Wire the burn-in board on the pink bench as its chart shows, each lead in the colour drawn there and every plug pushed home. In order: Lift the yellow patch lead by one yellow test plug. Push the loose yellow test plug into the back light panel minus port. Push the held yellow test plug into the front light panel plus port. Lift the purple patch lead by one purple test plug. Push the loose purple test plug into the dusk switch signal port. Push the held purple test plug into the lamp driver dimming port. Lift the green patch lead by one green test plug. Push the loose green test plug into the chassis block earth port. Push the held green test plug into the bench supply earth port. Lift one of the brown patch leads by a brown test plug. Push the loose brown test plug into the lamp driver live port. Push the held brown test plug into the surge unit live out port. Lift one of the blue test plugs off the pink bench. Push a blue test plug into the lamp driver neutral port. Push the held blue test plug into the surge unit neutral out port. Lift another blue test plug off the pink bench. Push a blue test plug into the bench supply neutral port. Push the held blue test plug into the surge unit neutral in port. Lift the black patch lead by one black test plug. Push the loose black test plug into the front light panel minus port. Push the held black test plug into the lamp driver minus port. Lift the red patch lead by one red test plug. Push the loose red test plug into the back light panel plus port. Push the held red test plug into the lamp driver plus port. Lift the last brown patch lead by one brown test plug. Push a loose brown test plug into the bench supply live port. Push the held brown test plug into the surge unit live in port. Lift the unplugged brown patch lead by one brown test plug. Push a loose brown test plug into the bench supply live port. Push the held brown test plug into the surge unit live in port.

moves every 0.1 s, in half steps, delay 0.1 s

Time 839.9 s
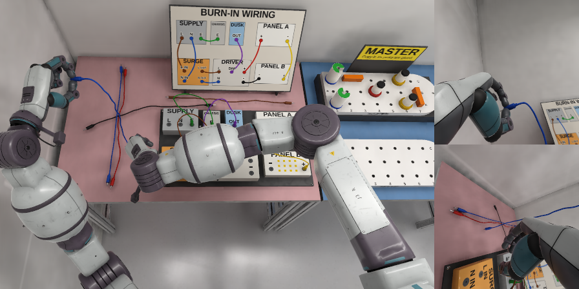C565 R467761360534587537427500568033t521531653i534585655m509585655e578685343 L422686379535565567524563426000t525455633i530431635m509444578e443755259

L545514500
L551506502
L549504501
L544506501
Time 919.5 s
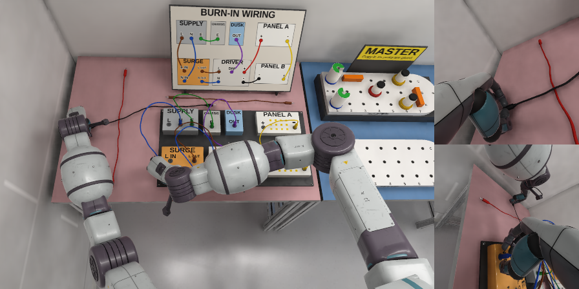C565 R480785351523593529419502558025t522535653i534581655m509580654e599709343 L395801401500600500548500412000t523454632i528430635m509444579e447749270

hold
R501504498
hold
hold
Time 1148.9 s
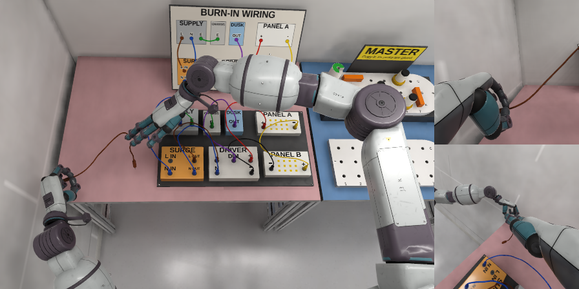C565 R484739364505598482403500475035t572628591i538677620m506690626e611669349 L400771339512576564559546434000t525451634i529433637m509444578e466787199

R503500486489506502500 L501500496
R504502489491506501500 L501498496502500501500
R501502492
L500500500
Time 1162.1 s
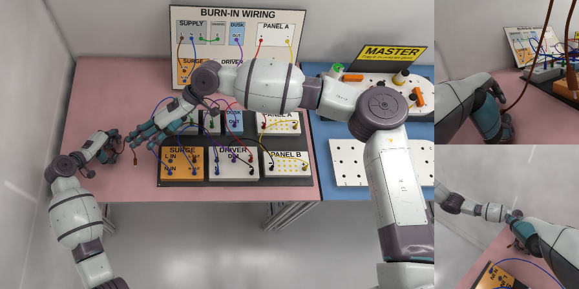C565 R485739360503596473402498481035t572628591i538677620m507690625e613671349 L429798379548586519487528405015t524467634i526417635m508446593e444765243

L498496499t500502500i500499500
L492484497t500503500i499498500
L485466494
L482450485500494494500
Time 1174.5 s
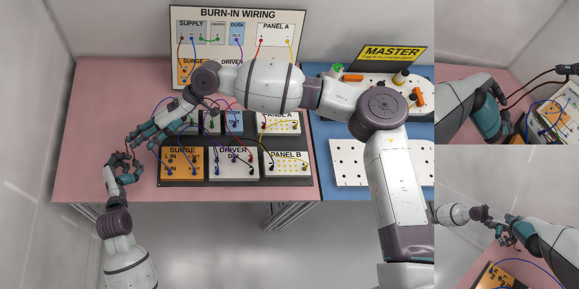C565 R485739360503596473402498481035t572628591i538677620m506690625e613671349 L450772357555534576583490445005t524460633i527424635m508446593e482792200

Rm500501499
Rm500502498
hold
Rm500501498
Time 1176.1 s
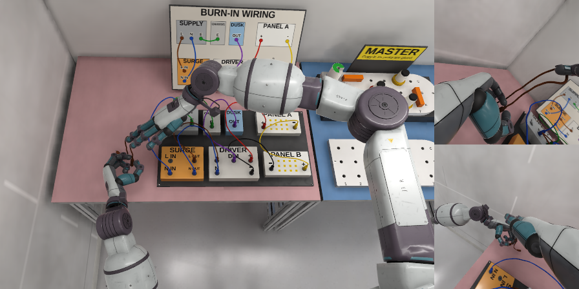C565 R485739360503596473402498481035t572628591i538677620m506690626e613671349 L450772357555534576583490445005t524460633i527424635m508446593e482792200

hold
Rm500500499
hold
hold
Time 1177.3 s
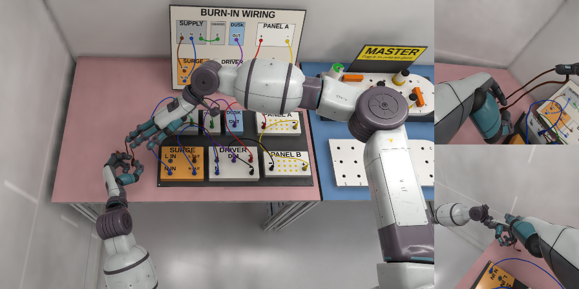C565 R485739360503596473402498481035t572628591i538677620m506690625e613671349 L450772357555534576583490445005t524460633i527424635m508446593e482792200

L504500506
L505498508t500496499i500504499m501500497
L505498508t499500500i499500500m501500500
Lt500498499i500502499m500500499
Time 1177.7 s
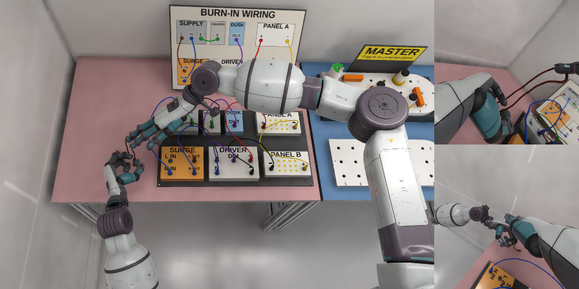C565 R485739360503596473402498481035t572628591i538677620m506690625e613671349 L451772358555534576583490445003t525458633i527425635m508446592e482792201

Rm500500501 Lt500501501i500499501m500500502
hold
Lm500500501
Rm500501498
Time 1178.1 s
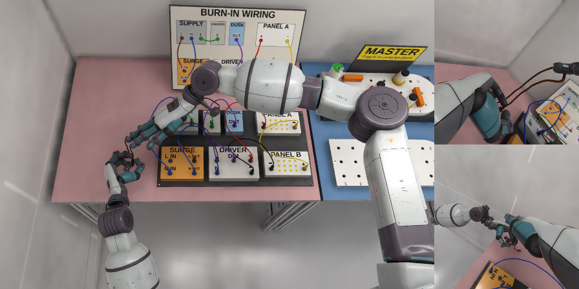C565 R485739360503596473402498481035t572628591i538677620m506690626e613671349 L451771359555534576583490445002t524458633i527425635m509446593e482792201

Rm500502497
Rm500501498
Rm500499500
hold
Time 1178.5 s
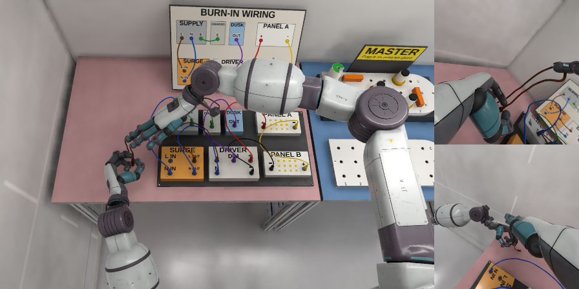C565 R485739360503596473402498481036t572628591i538677620m506691624e613671349 L451771359555534576583490445002t524458633i527425636m509446593e482792201

hold
hold
hold
hold
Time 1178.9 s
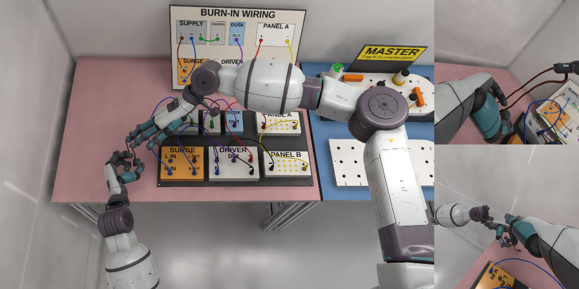C565 R485739360503596473402498481035t572628591i538677620m506689625e613671349 L451771359555534576583490445002t524458633i527425636m509446593e482792201

hold
hold
Rm500501500
hold
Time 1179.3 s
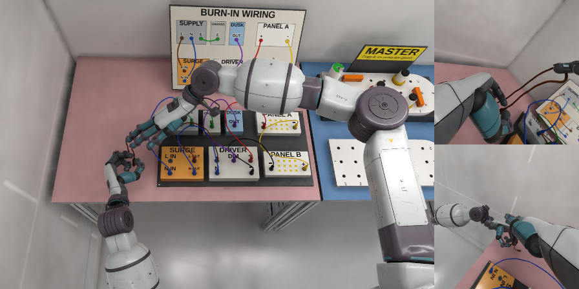C565 R485739360503596473402498481035t572628591i538677620m506689625e613671349 L451771359555534576583490445002t524458633i527425636m509446593e482792201

Rm500500501
hold
hold
hold
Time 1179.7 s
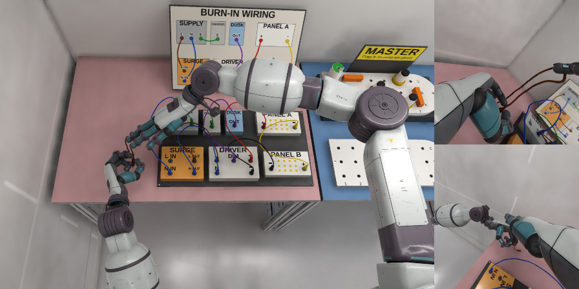C565 R485739360503596473402498481035t572628591i538677620m506690626e613671349 L451771359555534576583490445002t524458633i527425636m509446593e482792201

hold
Lt500498500i500502500
Lt500495500i500505500
Rm500500499 Lt500495500
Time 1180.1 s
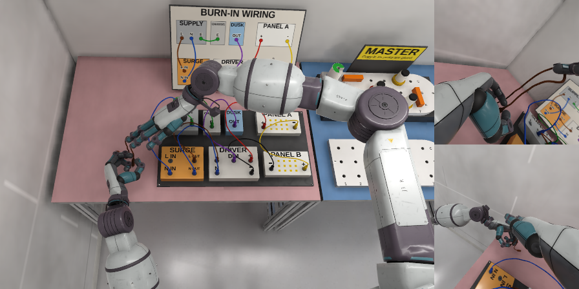C565 R485739360503596473402498481035t572628591i538677620m506689626e613671349 L451771359555534576583490445002t524458633i527426636m509446593e482792201

L499500497t500496500i501505500
Lt500496500i501505500
Lt500501499i500501499
Rm500501499 Lt501494497i501507497m500500498
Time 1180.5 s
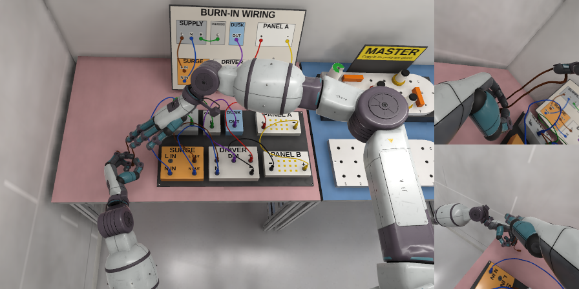C565 R485739360503596473402498481035t572628591i538677620m506689626e613671349 L451771359555534576583490445000t524453634i527431636m509446593e482792201

Lt501488494i502512493m500501496
Lt502484492i503515491
Lm500500496
Lm500500496
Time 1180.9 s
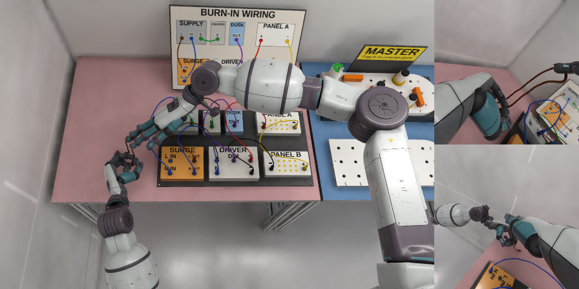C565 R485739360503596473402498481035t572628591i538677620m506690625e613671349 L451771359555534576583490445000t524452633i528433635m509446589e482792201

Lt501491496i501509496m500500496
Lt501495498i500505498m500500496
Lt500498499i499503499m500500496
Li500502499m500499497
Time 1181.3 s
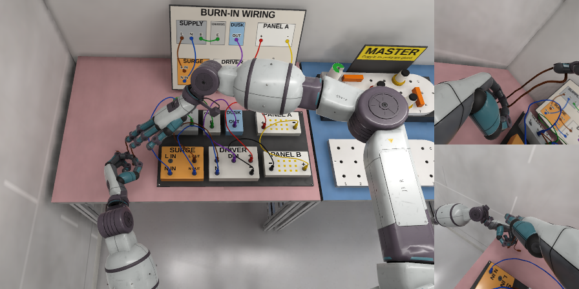C565 R485739360503596473402498481035t572628591i538677620m506690625e613671349 L451771359555534576583490445000t524450633i528435635m509446584e482792201

Rm500500501 Lm500499500
hold
Lt501496498i501504498m500500502
Rm500500499
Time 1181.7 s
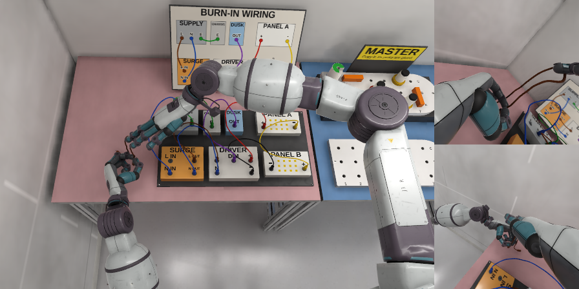C565 R485739360503596473402498481035t572628591i538677620m506690626e613671349 L451771359555534576583490445000t524451633i528433635m509445582e482792201

Rm500500499 Lt501494498i501506497m500500499
Rm500500499
Lt501493497i501506497m500499497
hold
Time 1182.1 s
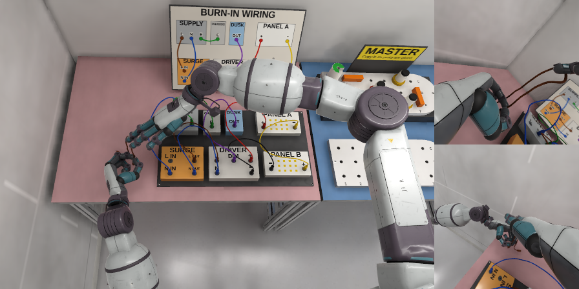C565 R485739360503596473402498481035t572628591i538677620m506689626e613671349 L451771359555534576583490445000t524451633i528434635m509445582e482792201

Lm500499498
L497500497m500500498
L495502492
Rm500501499 L493502489
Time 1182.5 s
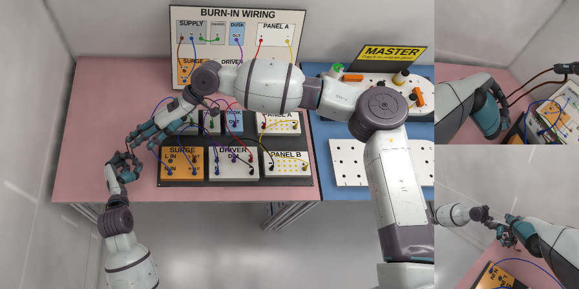C565 R485739360503596473402498481035t572628591i538677620m506689626e613671349 L451771358555534576583490445000t524451633i528434636m509444580e482792201

L493502489
L493502489
L493504489
L493504489
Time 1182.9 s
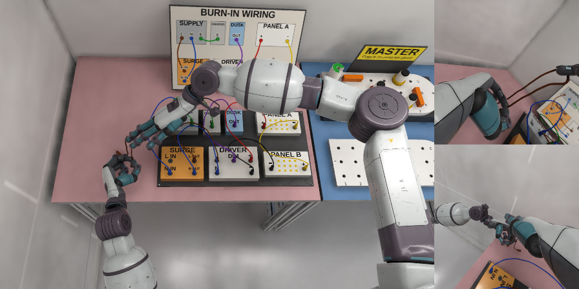C565 R485739360503596473402498481035t572628591i538677620m506690625e613671349 L450772356555534576583491445000t524451633i528434635m509445579e481792198

L492502488
L492502488
L493502489
L493504489
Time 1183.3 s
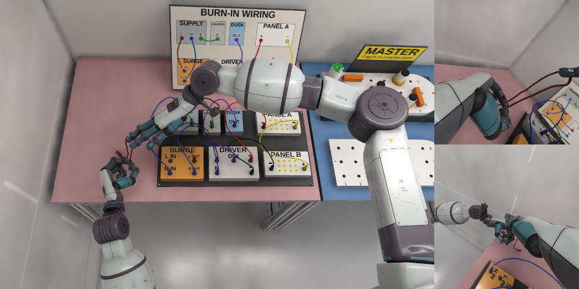C565 R485739360503596473402498481035t572628591i538677620m506690626e613671349 L448772354555534576583490445000t524451633i528434635m509445579e480791196

L493502491
L496502494
Rm501501500
Lt501493496i501507496
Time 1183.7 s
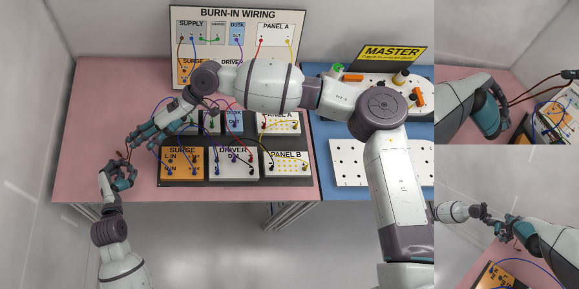C565 R485739360504596474402498480035t572628591i538677620m506689626e613671349 L447772352555534576583490445000t524451633i528434635m509445579e479791194

Lt501494497
hold
Rm500500499
Rm500501498 L498502499
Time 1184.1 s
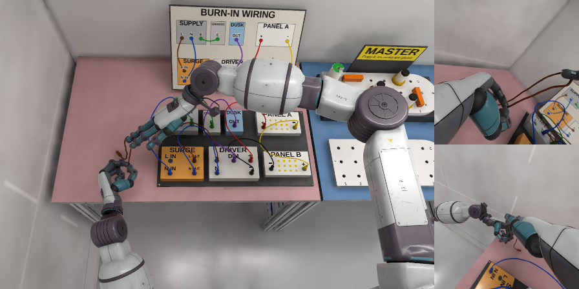C565 R485739360503596474402498480035t572628591i538677620m507690626e613671349 L447773352555534576583490445000t524451633i528434635m509445579e479791194

Rm500501497 L499508497
Rm500501497 L499510497
Rm500501496 L499512497
L499510497
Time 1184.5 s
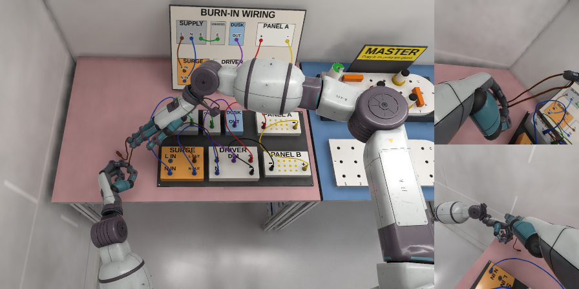C565 R485739360503596473402498480033t572628591i538677620m507686631e613671349 L447774352555534576583490445000t524451633i528434635m509445579e479791193

Rm500505490 Lt501493496
Rm500508488 Lt501491495i501508495
Rm501509489 Lt502490495i502510495
L498506499t502488494i502511494
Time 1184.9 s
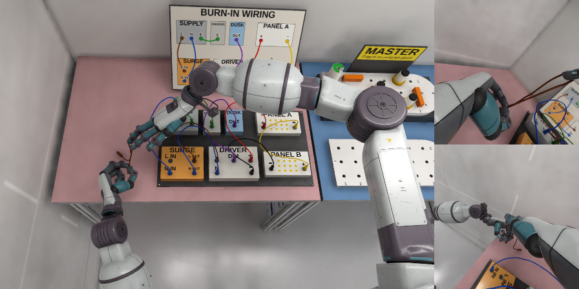C565 R485740359505596474402500480033t572628591i538677620m505687626e612671349 L447774352555534576583491445000t524451633i528435635m509445579e479791193

Rm502505494 Lt502487494
Rm502504496 L498508499t501490495i501508495m500500501
Rm502503497 L499512497t501492497i501506497m500500502
Rm502503498 L499514497t500495498i500503498m500501504
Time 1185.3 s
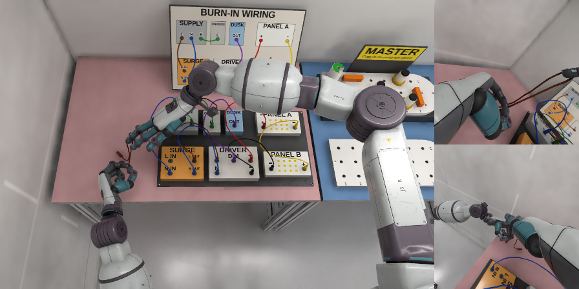C565 R485740359506596474402501480035t572628591i538677620m506690623e611670348 L447774352555534576583491445000t525450633i529436635m509445579e479791193

Rm502502499 L499512497t499497499i499502499m500501505
Rm502503497
Lm500500504
Rm502505494
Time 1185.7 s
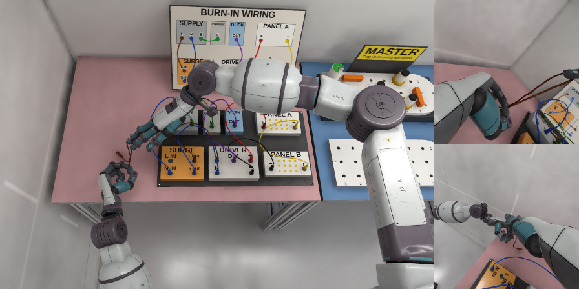C565 R485740359507596474402501480034t572628591i538677620m506688627e611670348 L446776352555534576583491445000t524451633i528435635m509446584e479791193

hold
Lt500495498i500504498
L499512497
Rm502505494 L497514497t501494497i501505497
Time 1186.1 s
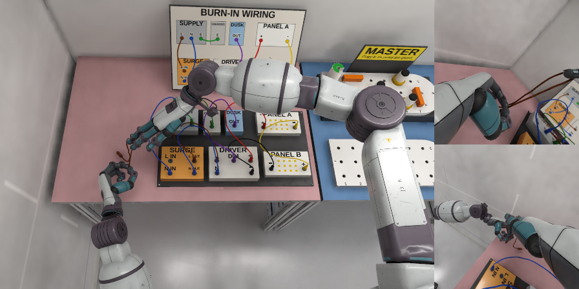C565 R485740359507596474402501480035t572628591i538677620m506689626e611670348 L447776352555534576583491445000t524451633i528435635m509446587e479791193

L497514497
L499510497t500493497i501506497m500500499
Rm502505493 Lt500492496m500500498
Li501507496
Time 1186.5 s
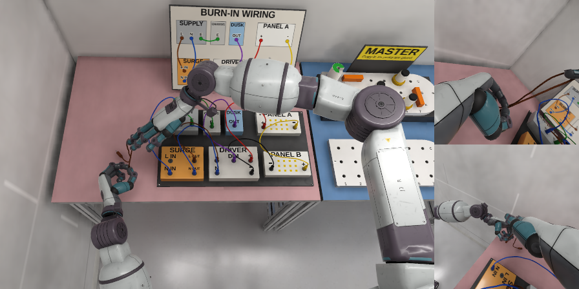C565 R485740359508596474402502480034t572628591i538677620m506689627e611670348 L446776351555534576583491445000t525451633i528435635m509446587e479791192

Rm502506492 Lt501491496
Rm502507491
L497512497t500495498i501504498
Rm502507491 L497516497t500496498i501503499m500500501
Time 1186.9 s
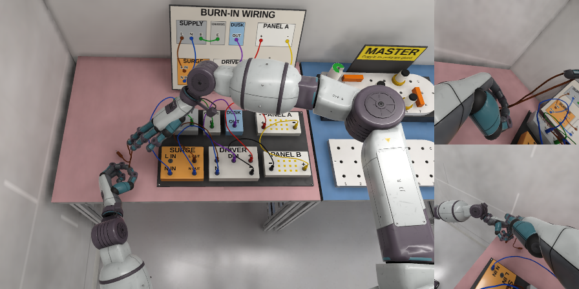C565 R485740359508596474402503480034t572628591i538677620m506688627e611670348 L446777351555534576583491445000t525451633i528435635m509446585e479791192

L497518497
Rm502507491
Lt499494497i500504498m500500501
Rm502507491 L499510497
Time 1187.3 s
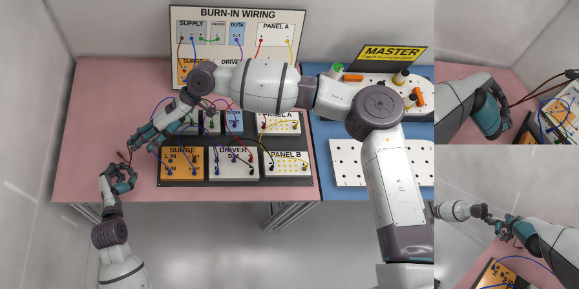C565 R485741359509596474402503479035t572628591i538677620m506689627e610669348 L446778351555534577583491445000t526453634i528435636m509446586e479791192

hold
Rm502507491
L499514497
Rm503507491 L497518497
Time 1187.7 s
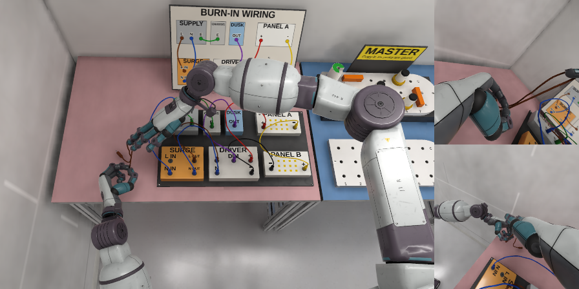C565 R485741359509596474402503480035t572628591i538677620m506690626e610669348 L446777351555534577583491445000t526453634i528435636m509446586e479791192

L498520495t499494498i501503498m500500501
hold
L499514497
hold
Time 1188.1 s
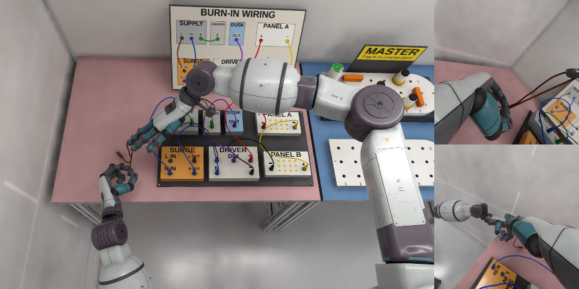C565 R485741359510596474402504479035t572628591i538677620m506690626e610669348 L446778351555534577583491445000t526453634i528434636m509446587e479791191

Rm503506491
Lt499494497i501506497
L499512497
L497516497t499492496i501507496m500500499
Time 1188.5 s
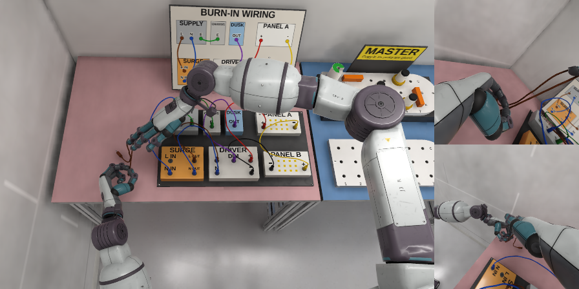C565 R485741359508596474402503480035t572628591i538677620m506690626e611669348 L446779351555534577583491445000t526453634i528433637m509446587e479791191

L497520497
Rm503506492
Lt499491496i501508495m500500499
hold
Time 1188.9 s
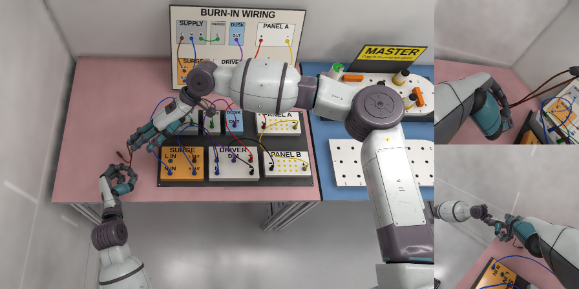C565 R485741359509596474402504480035t572628591i538677620m506689626e610669348 L446780351555534577583491445000t527453634i528433637m509446586e479791191

Lt499489495i501509494m500500498
L498514495
L498518495i501510494m500500498
L498520495t499488494i502511493
